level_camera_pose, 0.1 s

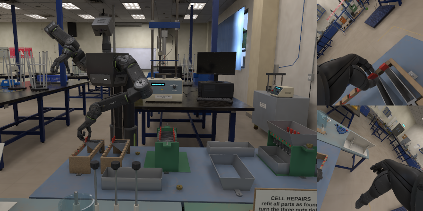R -584 66 1532, 0 100 0, -54 0 -84, 81, tips 13 -10 103, 18 89 104, 3 90 105, -11 90 102, -24 88 86. L -426 450 1429, 14 99 -1, 99 -14 -3, 17, tips 12 -24 104, 20 -54 105, 6 -54 105, -8 -34 55, -18 -33 50. Base. Camera 562, 0 17 99, 100 -1 0
R354516633500600500446500416081t500500500i500500500m500500500r500500500l500500500 L393613607514599499599486497017t500500500i500500500m500500500r500500500l500500500 B500500500

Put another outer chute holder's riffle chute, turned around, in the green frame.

L393613607513599500599487497010t500496500i500504500m500504500r500500499
